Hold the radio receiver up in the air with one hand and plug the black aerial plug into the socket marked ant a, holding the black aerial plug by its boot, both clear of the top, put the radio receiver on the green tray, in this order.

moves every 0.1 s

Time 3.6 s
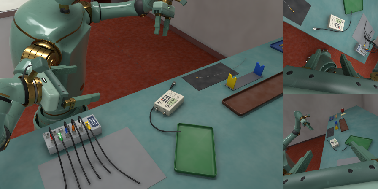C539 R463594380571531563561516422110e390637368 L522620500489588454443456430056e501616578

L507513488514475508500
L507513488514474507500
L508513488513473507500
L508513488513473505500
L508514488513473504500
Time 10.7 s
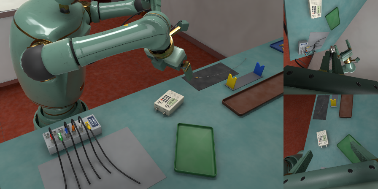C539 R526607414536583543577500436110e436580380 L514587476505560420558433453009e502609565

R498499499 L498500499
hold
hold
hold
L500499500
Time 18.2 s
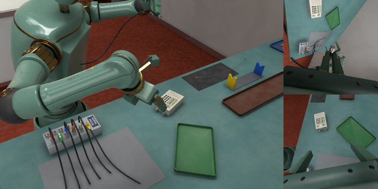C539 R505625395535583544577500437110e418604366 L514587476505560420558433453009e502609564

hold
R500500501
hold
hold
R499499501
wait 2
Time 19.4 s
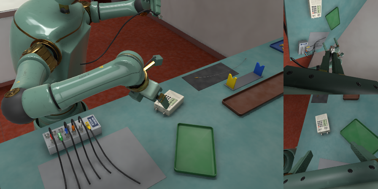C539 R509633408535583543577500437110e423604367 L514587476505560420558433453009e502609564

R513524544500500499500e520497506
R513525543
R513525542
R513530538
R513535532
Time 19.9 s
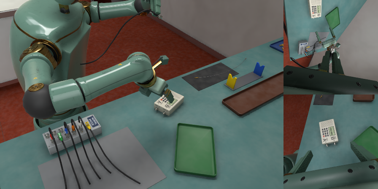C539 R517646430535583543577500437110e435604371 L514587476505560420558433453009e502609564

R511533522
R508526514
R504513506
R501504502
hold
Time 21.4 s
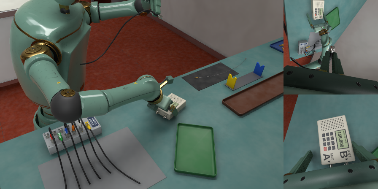C539 R525674440536583543576500435110e448613376 L514587475505560420558433453009e502609564

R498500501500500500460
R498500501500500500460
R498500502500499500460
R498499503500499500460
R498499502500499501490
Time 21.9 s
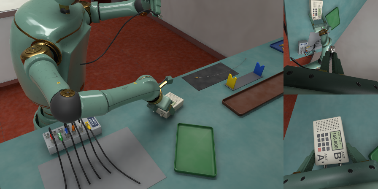C539 R525674440537583542576499435082e448613376 L514587476505560420558433453009e502609564

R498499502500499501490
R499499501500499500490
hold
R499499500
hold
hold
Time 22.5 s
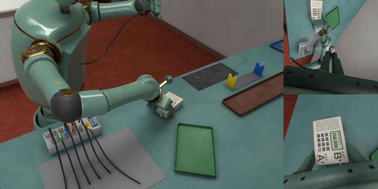C539 R525674440537583542577499436081e448613376 L514587476505560420558433453009e502609564

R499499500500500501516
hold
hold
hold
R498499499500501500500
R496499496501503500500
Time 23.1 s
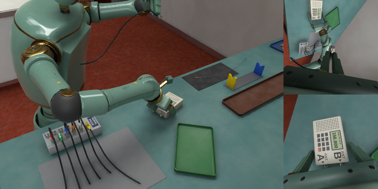C539 R524674440536583542576500435097e448613376 L514587476505560420558433453009e502609564

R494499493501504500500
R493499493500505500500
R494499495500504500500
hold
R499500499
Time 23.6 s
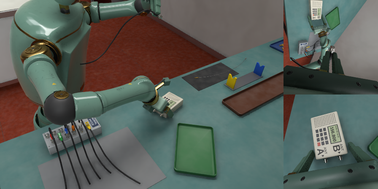C539 R522674437539583540572500430097e444613374 L514587476505560420558433453009e502609564

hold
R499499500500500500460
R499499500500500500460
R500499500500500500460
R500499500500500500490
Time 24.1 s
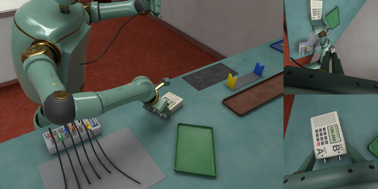C539 R522674437539583541572501430080e444613374 L514587476505560420558433453009e502609564

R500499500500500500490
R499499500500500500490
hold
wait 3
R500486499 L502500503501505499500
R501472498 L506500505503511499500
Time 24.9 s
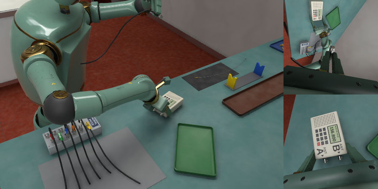C539 R522672437538583540572501431080e444612374 L514587476503561421556433451009e502609564

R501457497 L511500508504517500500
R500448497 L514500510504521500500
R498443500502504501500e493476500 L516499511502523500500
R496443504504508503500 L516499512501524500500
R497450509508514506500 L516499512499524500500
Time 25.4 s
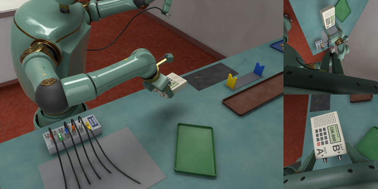C539 R521644437539583541566506425080e441602374 L523587482470565430530436429009e500599561

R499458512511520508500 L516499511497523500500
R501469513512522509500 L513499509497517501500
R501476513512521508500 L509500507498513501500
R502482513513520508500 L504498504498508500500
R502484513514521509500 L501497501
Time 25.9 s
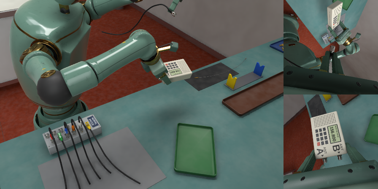C539 R522631443541580543535530411080e443597376 L528587485452560436514433427009e494585545

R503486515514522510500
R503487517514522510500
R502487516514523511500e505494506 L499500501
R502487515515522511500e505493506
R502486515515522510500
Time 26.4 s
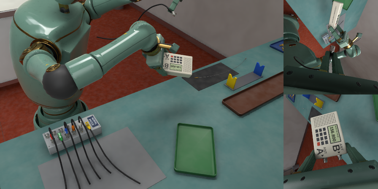C539 R524624451544576547486558420080e446594379 L528587485452560436513433427009e493584543

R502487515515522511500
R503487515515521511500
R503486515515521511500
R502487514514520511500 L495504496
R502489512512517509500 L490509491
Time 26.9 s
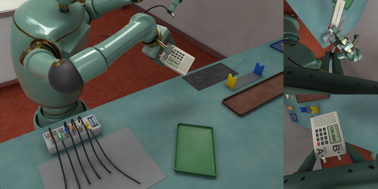C539 R526618459546573550447568450080e449592382 L527588484452561437513433426009e494586546

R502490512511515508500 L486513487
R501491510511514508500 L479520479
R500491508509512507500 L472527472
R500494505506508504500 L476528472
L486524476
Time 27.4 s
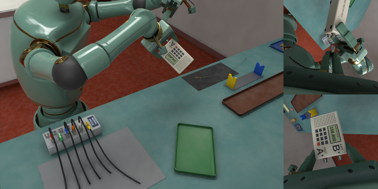C539 R527615463548571552431567473080e451591384 L517601472453561436513433427009e501603553

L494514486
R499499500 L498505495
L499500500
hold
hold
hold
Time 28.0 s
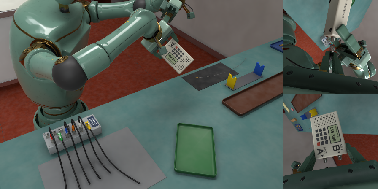C539 R527615463548571552431567473080e451591384 L516603470452561436513433427009e501607551

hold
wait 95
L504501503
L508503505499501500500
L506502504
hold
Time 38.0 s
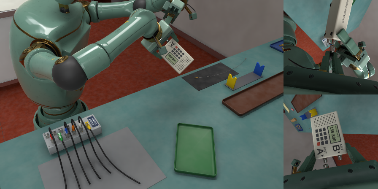C539 R527615463548571552431567473080e451591384 L519604471452560436512432427009e501606551

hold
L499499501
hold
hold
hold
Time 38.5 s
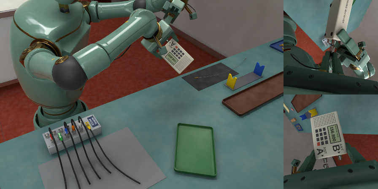C539 R527615463548571552431567473080e451591384 L519604471452560436512432427009e501606551

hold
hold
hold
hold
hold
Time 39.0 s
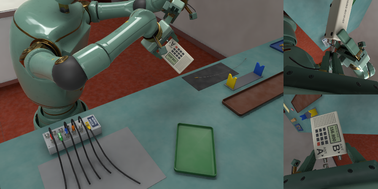C539 R527615463548571552431567473080e451591384 L519604471452560436512432427009e501606552

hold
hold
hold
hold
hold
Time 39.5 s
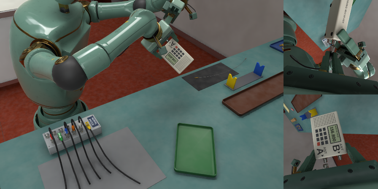C539 R527615463548571552431567473080e451591384 L519604471452560436512432427009e501606552

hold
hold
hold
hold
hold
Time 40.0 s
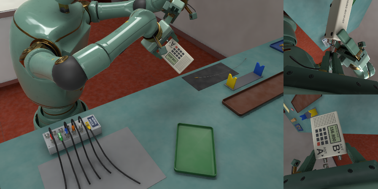C539 R527615463548571552431567473080e451591384 L519604471452560436512432427009e501606551

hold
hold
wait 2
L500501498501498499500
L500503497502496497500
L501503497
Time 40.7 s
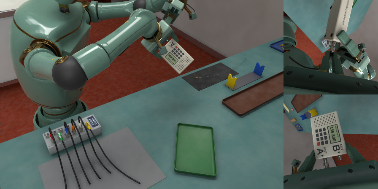C539 R527615463548571552431567473080e451591384 L519605470455562436513433427009e501607552

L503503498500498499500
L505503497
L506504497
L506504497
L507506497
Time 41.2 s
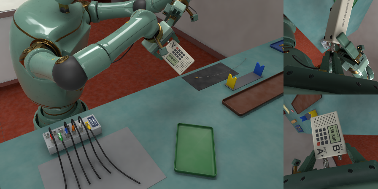C539 R528616462549571551430567474080e452591384 L521607469454561436514433427009e501606550

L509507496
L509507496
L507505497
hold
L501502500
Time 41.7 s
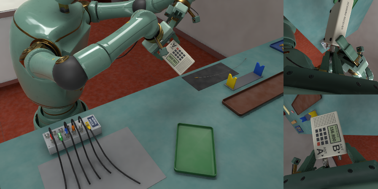C539 R528616462549571550430566474080e452591384 L522608468454561436514433427009e500605548

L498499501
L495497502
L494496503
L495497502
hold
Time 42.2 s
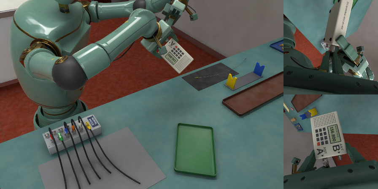C539 R527615463548571552431567472080e451591384 L521606469457562435514433427009e501607551

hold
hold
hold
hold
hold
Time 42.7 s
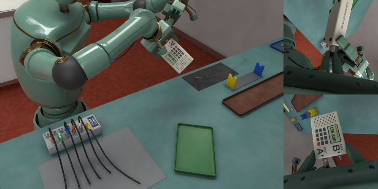C539 R527615463548571552431567472080e451591384 L521606469457562435514433427009e501607551

hold
hold
hold
hold
hold
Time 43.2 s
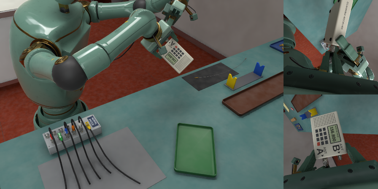C539 R527615463548571552431567472080e451591384 L521606469457562435514433427009e501607551

hold
L498498501501501500540
L498498501501501500540e500502497
Re499496501 L498499500500500500539e501503498
hold
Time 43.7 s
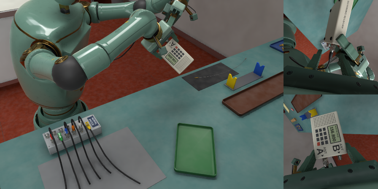C539 R527615463548571552431567473080e451591384 L521606469456562435514434427050e501608551

L499497501
L501493507
L506487514
L509481524
R499498500499500500500 L510478533
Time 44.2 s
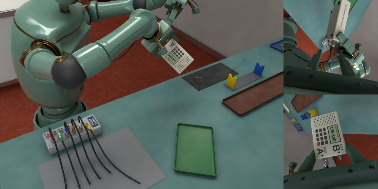C539 R527615463548571552431567473080e451590384 L524601477456562435514433427050e501603553

R502500494496502503500 L507480540
R505502486491505507500 L504484543
R509504476485509511500 L502488538
R511505470481512514500 L501492529500500500500
R513506466479514514500 L499495515
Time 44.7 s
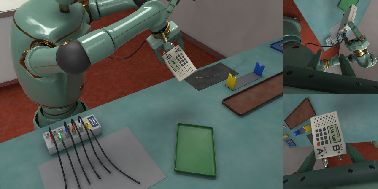C539 R531618452538588528416546471080e454583391 L526594495457562435514433427050e500598565

R513505465477514514500 L499498505
R512504464477514513500
R512503464476515511500
R513505463475515510500
R513507462475515509500
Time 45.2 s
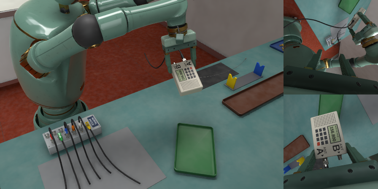C539 R537621436520597486403517480080e462573410 L526594495457562435514433427050e500598566

R514512459475514507500
R515517457475513506500e526520532
R514526458478511505500e526533518
R513535461483508503500e522538506 Le500501500
R511542465490504501500
